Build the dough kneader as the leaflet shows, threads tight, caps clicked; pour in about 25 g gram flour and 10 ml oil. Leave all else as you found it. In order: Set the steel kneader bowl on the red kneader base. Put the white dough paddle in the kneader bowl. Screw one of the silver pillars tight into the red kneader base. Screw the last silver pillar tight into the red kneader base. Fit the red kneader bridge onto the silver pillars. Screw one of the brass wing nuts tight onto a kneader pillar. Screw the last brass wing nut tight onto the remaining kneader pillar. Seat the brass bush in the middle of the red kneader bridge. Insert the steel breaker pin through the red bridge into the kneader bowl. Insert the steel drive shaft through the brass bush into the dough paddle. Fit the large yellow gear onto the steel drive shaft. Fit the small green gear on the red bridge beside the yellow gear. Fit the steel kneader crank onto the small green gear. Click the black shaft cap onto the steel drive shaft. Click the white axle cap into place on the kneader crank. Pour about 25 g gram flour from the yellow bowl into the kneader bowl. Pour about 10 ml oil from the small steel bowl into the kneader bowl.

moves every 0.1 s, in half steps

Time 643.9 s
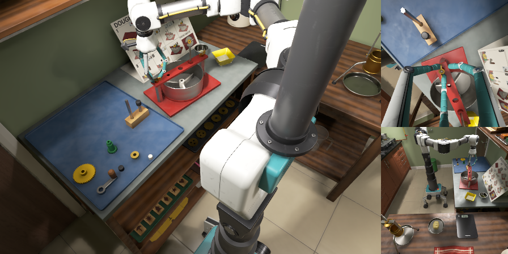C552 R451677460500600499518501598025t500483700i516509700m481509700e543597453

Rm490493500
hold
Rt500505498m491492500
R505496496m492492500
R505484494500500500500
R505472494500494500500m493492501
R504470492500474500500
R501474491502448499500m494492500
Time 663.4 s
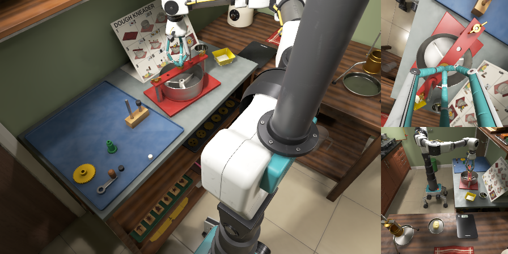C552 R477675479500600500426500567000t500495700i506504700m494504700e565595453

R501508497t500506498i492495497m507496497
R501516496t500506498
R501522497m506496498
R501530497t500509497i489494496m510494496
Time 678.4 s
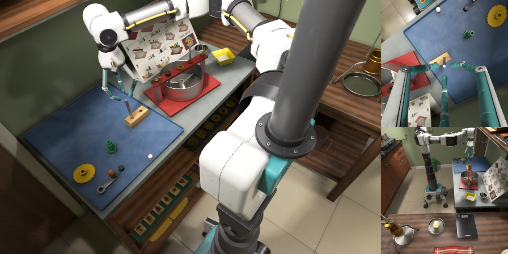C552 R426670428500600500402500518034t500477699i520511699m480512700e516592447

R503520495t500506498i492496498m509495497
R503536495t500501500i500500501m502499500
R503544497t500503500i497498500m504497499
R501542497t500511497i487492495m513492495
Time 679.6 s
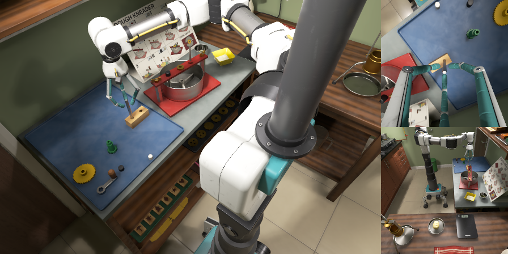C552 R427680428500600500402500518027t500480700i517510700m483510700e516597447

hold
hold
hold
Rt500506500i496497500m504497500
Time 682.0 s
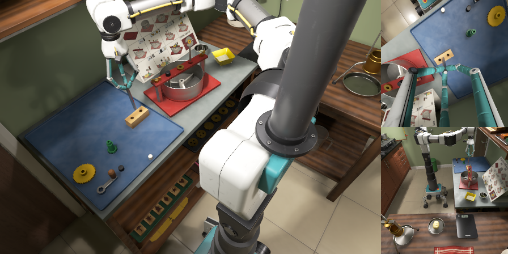C552 R430663432499600500402500518004t500494698i508505699m492505699e523588449

R571408572
R572410574501500502500
R572414576e579472511
R575422579e580476508
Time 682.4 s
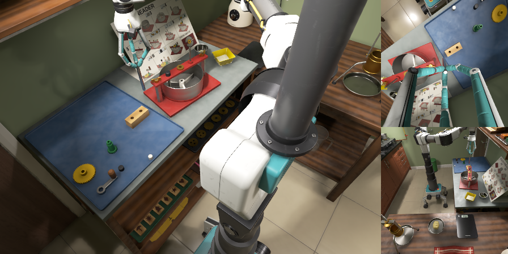C552 R442648445498600500402498518004t500494698i508505699m492505699e536583451

R581434584e575480506
R585448589501502502500e577490505
R588466594e581500504
R591480595
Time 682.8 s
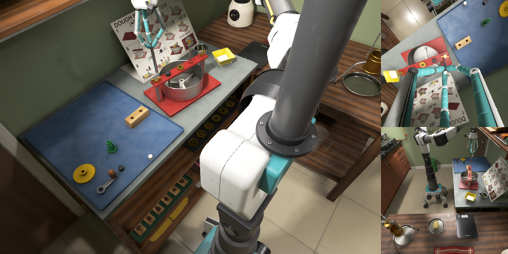C552 R457637461497600500402497518004t500494698i508505699m492505699e549581452

R593492596
R588502592503500501500t500523490i466481481m533479481
R580508582
R562512562
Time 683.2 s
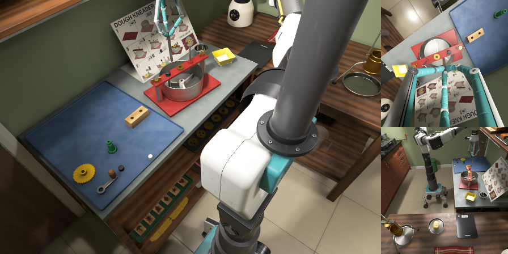C552 R471637477496600500402496518004t500494698i508506699m492505699e561583452

R539520538
R518522517
R506518505
R501510497
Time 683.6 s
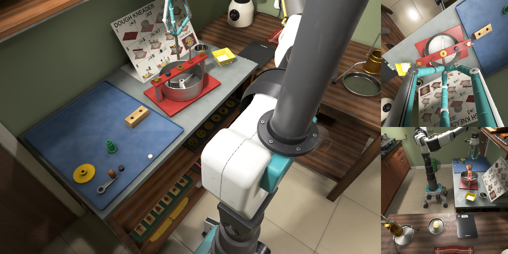C552 R477641483496600500402496518004t500494698i508506699m492505699e565586452

R501504496
R501502496
hold
hold
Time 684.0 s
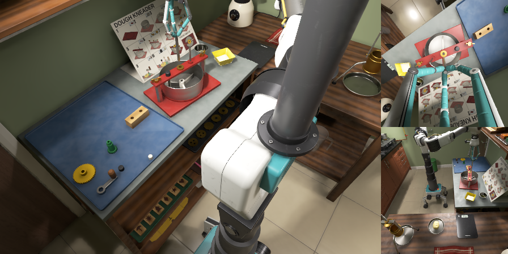C552 R477642483496600501402496518004t500494698i508506699m492505699e565586452

hold
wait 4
R503504489501498502500
R506510479501496502500t500523491i467480481m534480481
R510516472501494502500
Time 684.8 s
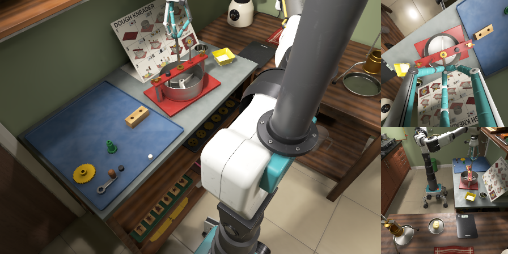C552 R477643482495600501402495517004t500494698i508505699m492505699e566586452

R511516474501494502500e526506496
R507514481e516500497
R503510489
R500506494
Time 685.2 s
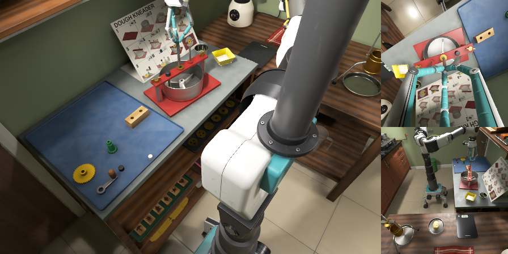C552 R478647479494600501401494514004t500493699i508505699m492505699e569587451

R501504496
R501504496
R501506496
hold
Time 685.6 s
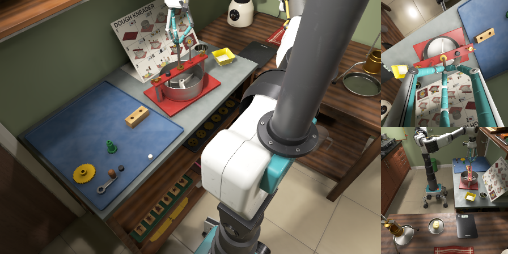C552 R478647479494600501401494515004t500493699i508505699m492505699e569587451

R501504497
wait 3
R499500498
R499496498
hold
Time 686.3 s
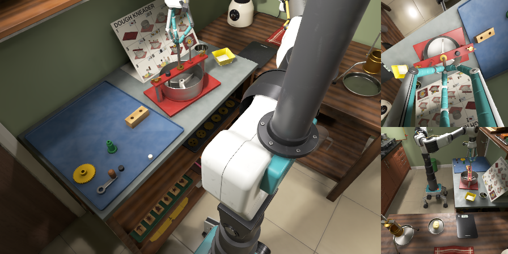C552 R478647479494600501401494515004t500493699i508505699m492505699e569587451

R498496501500498500500
R497498499500490500500
R496498495502484499500
R498498492502482499500
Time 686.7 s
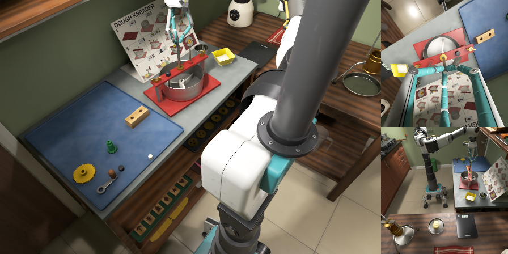C552 R478647479494600501401494510004t500493699i508505699m492505699e569587452

R501498489502486499500
R504498492500496500500
R506498494500504500500
R508498498498514501500
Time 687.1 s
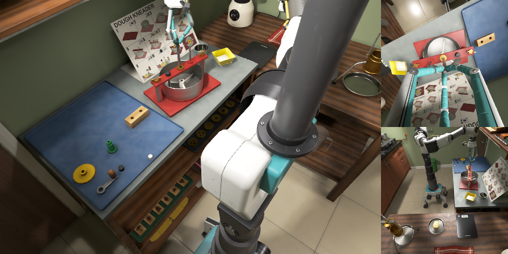C552 R478647478495600501400494506004t500493699i508505699m492505699e569587452

R506498498498520501500
R503498501498524501500
R499498503500524500500
R496498501500520500500
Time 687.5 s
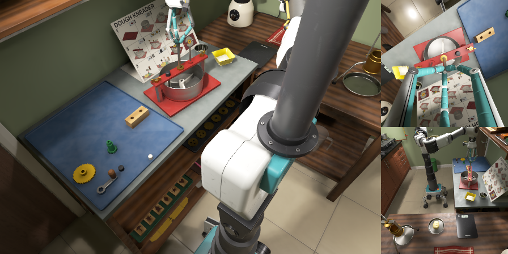C552 R479647479494600501402494518004t500493699i508505699m492505699e570588451

R496498499500514500500
R494498495500504500500t500523490i466482481m534480480
R496500495500494500500
R498500494500486500500
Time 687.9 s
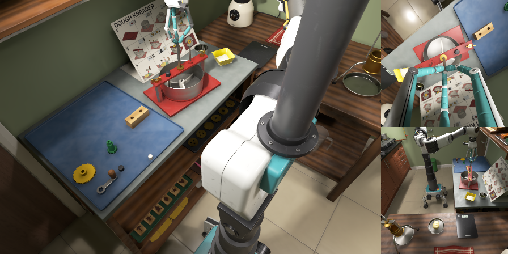C552 R478647479494600501403494523004t500493699i508505699m492505699e569587452

R503500495502482499500
R505502494
hold
hold
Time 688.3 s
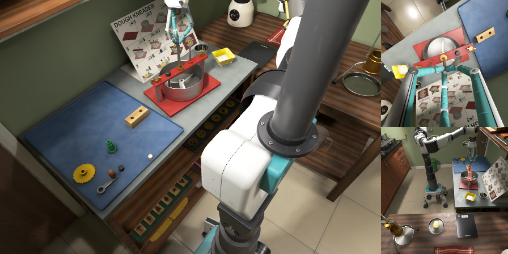C552 R478647479494600501401494515004t500493699i507505699m491504699e569588452

R501504496500498500500
hold
hold
hold
R499502498i468480481m535482480
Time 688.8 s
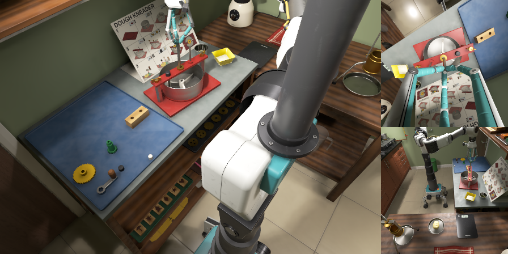C552 R478647479494600501401494514004t500493699i507505698m491504699e569588452

hold
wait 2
R501500496
R501496496
R502496493
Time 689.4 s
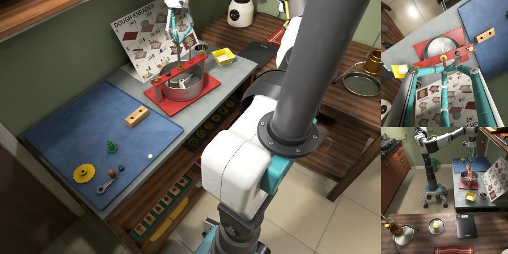C552 R478647479494600501401494514004t500493699i507505698m492504699e569588452

R503496491
R506496494501492502500
R506498498501484502500
R503498503500482500500
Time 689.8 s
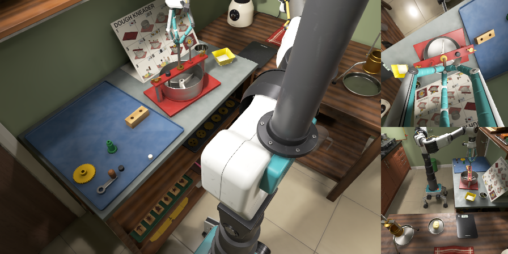C552 R479647479494600501401494511004t500493699i507505698m492504699e570588451

R499498504502486499500
R495498504502494499500
R492498500500504500500
R492498496500514500500
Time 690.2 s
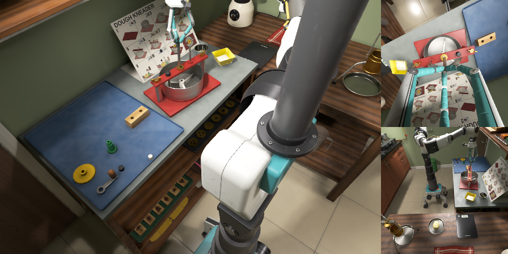C552 R478647480494600501400494505004t500493699i507505698m492504699e569588452

R493498492498520501500
R496498489500524500500
R500498487498524501500e504494499
R505498490500520500500
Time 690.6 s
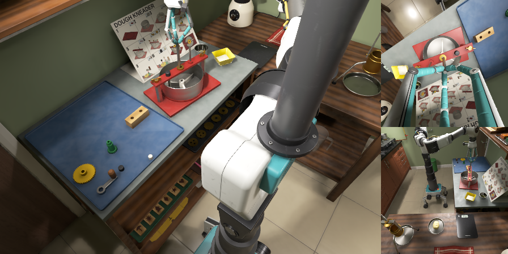C552 R477647479494600501401494516004t500493699i507505698m492504699e569588452

R508500493500514500500
R510500497500504500500
R506500500500496500500
R501500502500486500500i468479481m535483480
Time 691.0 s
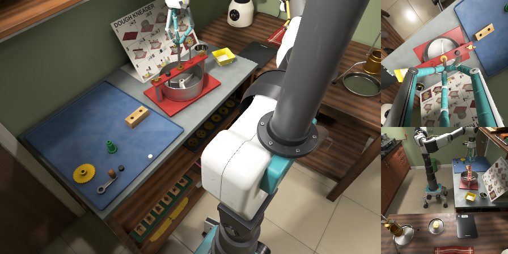C552 R479647478494600501403494523004t500493699i507505698m492504699e570587451

R496500501500482500500
R496502499
R497502497500492500500
hold
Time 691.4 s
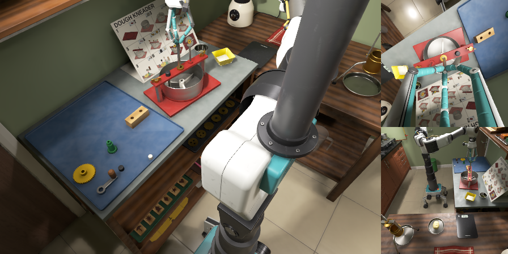C552 R478647479494600500401494515004t500493699i508504698m493505698e570587451

hold
R499504498i465483481m532480481
R499502498t500522491i461489481m525475484
Rt500514494i476503492m510478492
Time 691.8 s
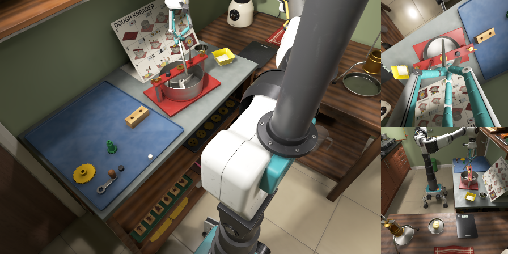C552 R478648479494600500401494514022t500511691i491482686m521501686e570588451

Rt500510496i485504497m501487499
Rt500511496i484503496m502486498
Ri483502495m503486497
Rt500499502i497510504m489493506
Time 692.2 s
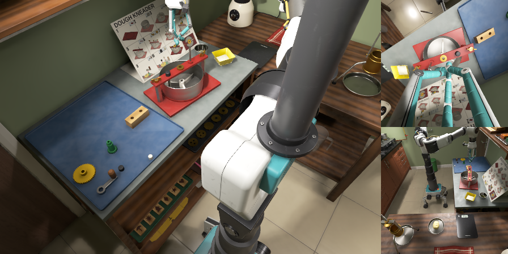C552 R478648479494600500401494514024t500512692i490483689m523499687e570588451

Rt500486507i512519510m475502512
Rt500486506m475502511
hold
hold
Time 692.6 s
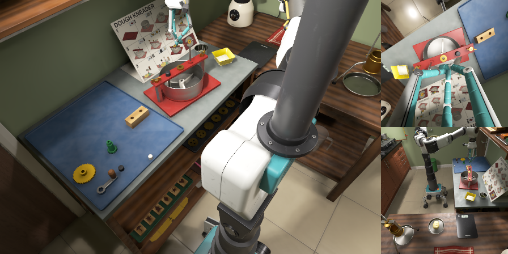C552 R478648479494600500401494514010t500506697i501488696m516503693e570588451

hold
hold
hold
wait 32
Rt500490503i505509503m484504506
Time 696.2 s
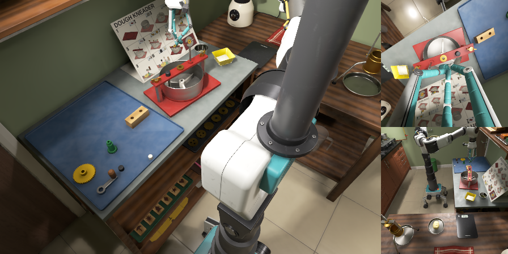C552 R478648479494600500401494514009t500506697i502488696m515503694e570588451

Rt500478504i516515504m473510507
Rt500468504i530523504m459518507
Rt500464502i530525502m459518504
Rt500475499i517518499m475508499
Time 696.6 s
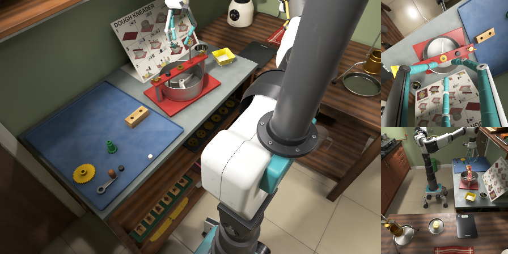C552 R478648479494600500401494514057t500467700i534512700m472522701e570588451

Ri506511499
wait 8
R501496496
hold
hold
R501498502502488499500t500505500i496498500m504498500
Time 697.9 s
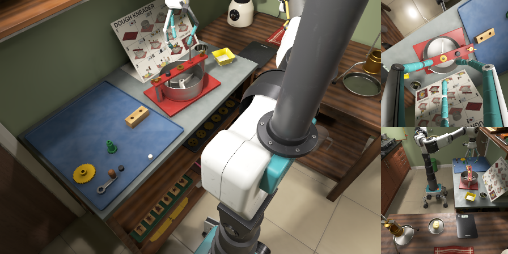C552 R478648479494600500401494514070t500459700i536520699m464521699e570588451

R502502508502472499500t500510500m508495500
R505506522504444499500t500505500i496498500m504497500
R508510533503420497500t500505500i496498500m504497500
R511514543505402496500i496498500
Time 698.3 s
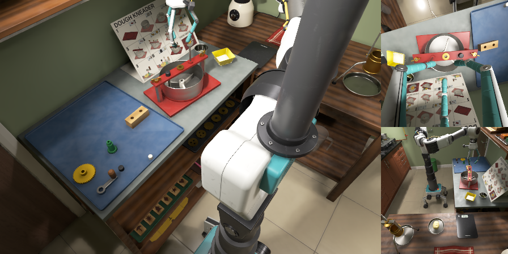C552 R479650483495600500402495482054t500468700i530518700m471517699e569588452

R513516546505394496500t500503499i497498499m503498499e490504501
R513516546505390496500t500511498i487492497m513493497
R513514546505388496500t500499500i499499500m501500500
R513512546503386497500t500496501
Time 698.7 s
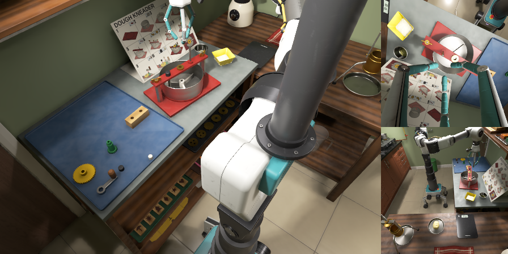C552 R481653491497600500431498427042t500472699i524514699m477513698e567589452

R513514548503386497500
R515516548503386497500e484506503
R513516548503388497500e484504501
R512514544504390499500e480500504
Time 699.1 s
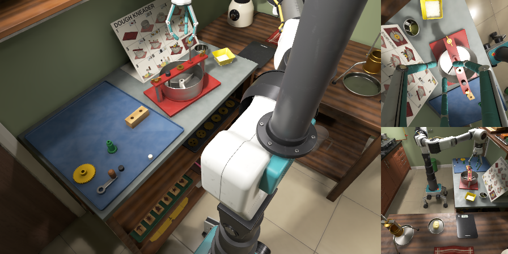C552 R484656500499600499489499401049t500469699i527515699m474515699e564590452

R511514543503396497500
R509510535502416499500
R508506525502438499500
R504504511502464499500
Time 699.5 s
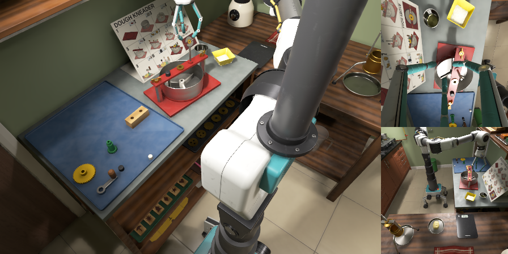C552 R485658506500600500535500406049t500469699i527515699m474515699e561591453

hold
hold
R501498496
hold
hold
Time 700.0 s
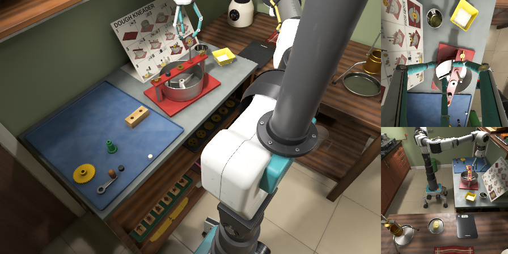C552 R485658507500600500539500408049t500469699i527515699m474515699e561591453

hold
R509492489t500497500i502502500m497502500
R522488476t500491500i507505500m492505500
R548482458t500487500i512507500m488507500
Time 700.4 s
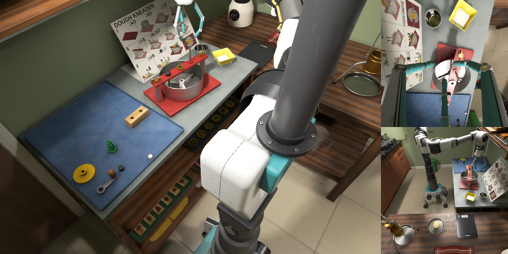C552 R487658505500600500539500408062t500462699i532519699m468519699e563591453

R569478439t500484500i514508500m486508500
R587480424t500484500i515508500m485508500
R599486414t500485500i514508500m486508500
R602492411
